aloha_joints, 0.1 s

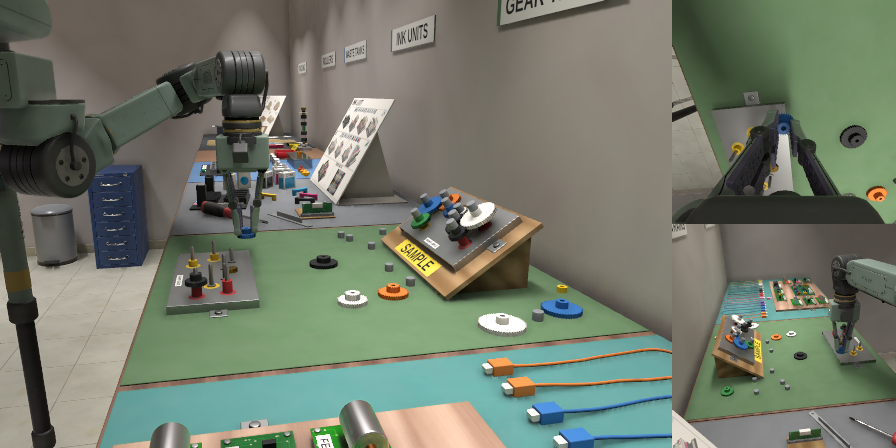R joints -56 108 72 131 64 91 18, 547 -85 888, 0 0 -100, 99 -11 0, 13. Torso joints 569. Base. Camera 505 -1003 1102, 21 95 -23, 98 -21 0
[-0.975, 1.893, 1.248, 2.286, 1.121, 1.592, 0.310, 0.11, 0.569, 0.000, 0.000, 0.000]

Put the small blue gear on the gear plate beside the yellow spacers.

[-0.850, 1.923, 1.209, 2.282, 1.071, 1.593, 0.011, 0.00, 0.569, 0.000, 0.000, 0.000]
